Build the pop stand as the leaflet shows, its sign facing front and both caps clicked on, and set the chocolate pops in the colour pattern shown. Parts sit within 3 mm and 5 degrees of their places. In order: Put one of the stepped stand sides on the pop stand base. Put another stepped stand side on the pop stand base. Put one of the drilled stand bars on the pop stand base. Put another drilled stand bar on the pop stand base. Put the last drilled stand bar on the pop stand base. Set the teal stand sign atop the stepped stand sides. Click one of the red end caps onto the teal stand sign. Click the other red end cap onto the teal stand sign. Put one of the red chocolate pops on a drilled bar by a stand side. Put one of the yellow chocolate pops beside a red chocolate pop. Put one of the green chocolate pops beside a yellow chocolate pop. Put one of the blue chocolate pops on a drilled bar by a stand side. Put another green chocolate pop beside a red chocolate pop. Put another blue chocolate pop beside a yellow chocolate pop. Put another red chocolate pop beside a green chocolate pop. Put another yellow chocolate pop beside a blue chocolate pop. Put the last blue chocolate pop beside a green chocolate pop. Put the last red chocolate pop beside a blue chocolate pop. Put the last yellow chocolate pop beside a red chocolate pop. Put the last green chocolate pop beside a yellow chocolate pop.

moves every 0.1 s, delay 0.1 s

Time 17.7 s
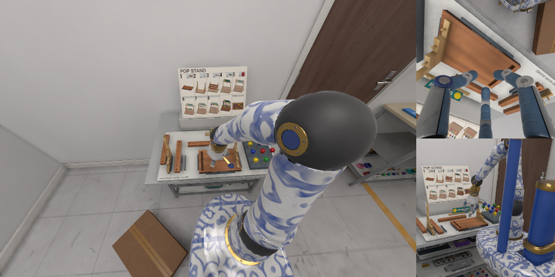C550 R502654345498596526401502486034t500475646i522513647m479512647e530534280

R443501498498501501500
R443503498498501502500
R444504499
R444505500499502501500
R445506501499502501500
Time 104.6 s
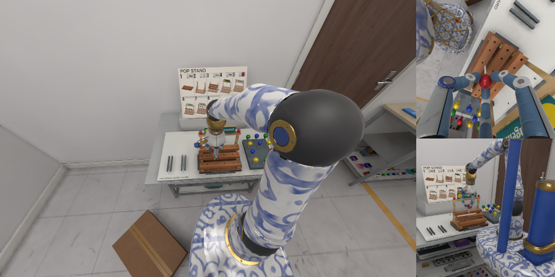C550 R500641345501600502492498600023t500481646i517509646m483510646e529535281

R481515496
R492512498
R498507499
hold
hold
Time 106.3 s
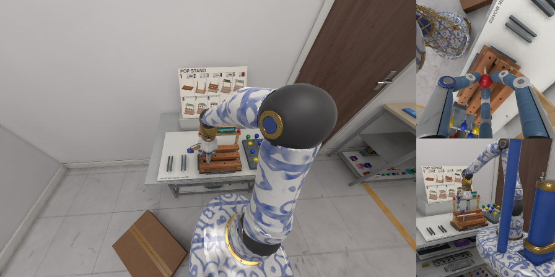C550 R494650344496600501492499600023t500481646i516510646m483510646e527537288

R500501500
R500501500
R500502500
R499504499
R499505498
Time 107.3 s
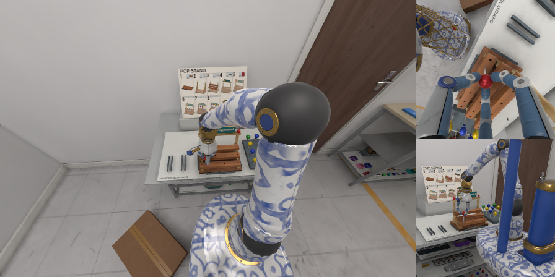C550 R493653344496600501492499600023t500481646i516510646m483510646e527537291

hold
R500500500
hold
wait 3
Rt500507498i489494495m511494495
Rt500503499i495497498m505498498
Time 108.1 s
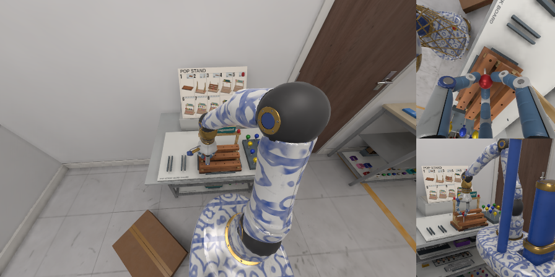C550 R493654344496600501492499600023t500481646i516510646m483510646e527538291

R500500499t500499500i500501500m499500500
hold
hold
Ri499499500
Rm501500500
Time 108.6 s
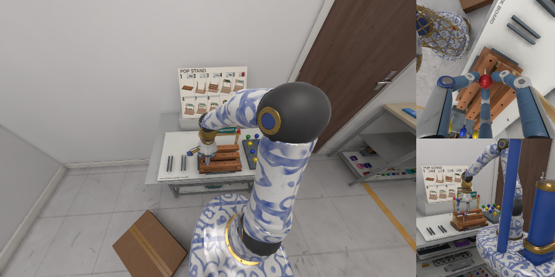C550 R493654344496600501492499600026t500479646i517511646m481510646e527538291

Rt500499500i501500500m500501500
Rt500496499i504502499m497502499
R501499500
R501495500t500498500i504502500m497502500
R500491500t500498501
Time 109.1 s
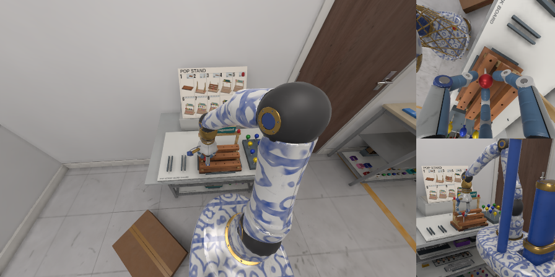C550 R493653344496600501492499600032t500476645i521512646m479512645e527538291

R501483500m499501501
R504476500
R515475501m499500501
R529480502
R543487503500500499500
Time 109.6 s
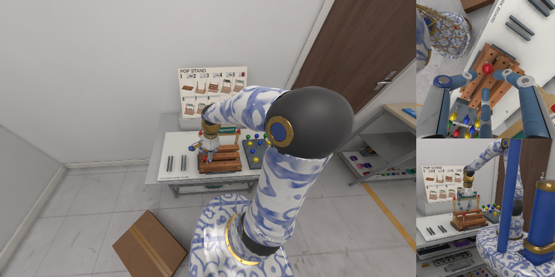C550 R497643344496600501492499600036t500474646i522513646m477513647e528535284

R551492502
R555497503
R556500503500500498500
R556504503
R556506503
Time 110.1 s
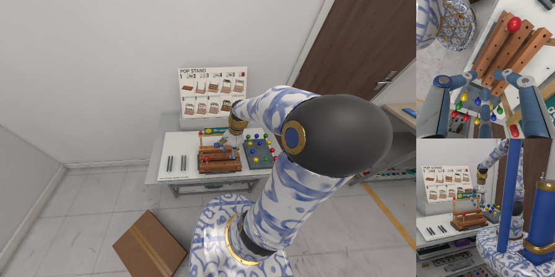C550 R524641346497600501492499600036t500474646i522513646m477513647e532534277

R555510503501500498500t500499501
R554513503
R552519503
R548526503
R534531503500500498500
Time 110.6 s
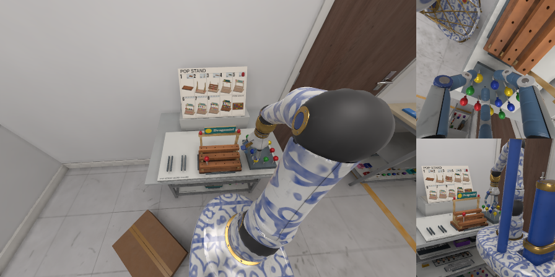C550 R552648348498600502492498600037t500473647i522513646m477513647e538535283

R519534501
R507528501
R502519501
R500509500
hold
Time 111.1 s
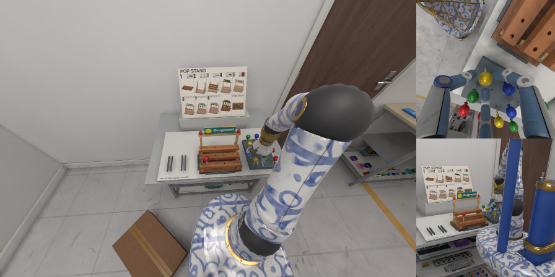C550 R559661348500600502492498600037t500473647i522513646m477513647e545539293

R500501500
hold
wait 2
R499501500t500506500i497498501m505498500
hold
Rt500506499i496498500m505497499
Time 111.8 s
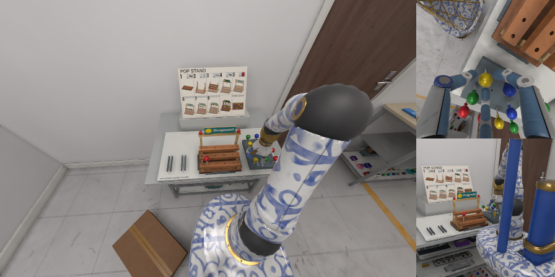C550 R559662348500600502492498600035t500475647i522513646m478513647e545540294

R500500500t500505500i495497500m505497500
Rt500503499i496498499m503498499
Rt500506497i492495496m508495496
Rt500510495i487493493m513493493
Rt500511495i487492493m513493493
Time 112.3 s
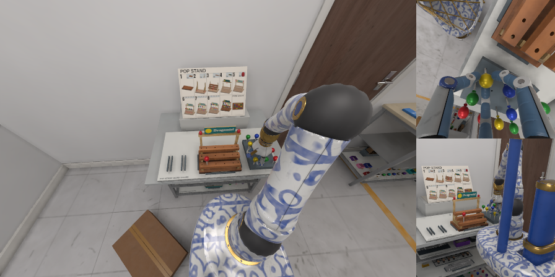C550 R559662348500600502492498600024t500481647i518510647m483510647e545540294

R500496500i487493493
R500490500
R500480500
R498472500
R489468499
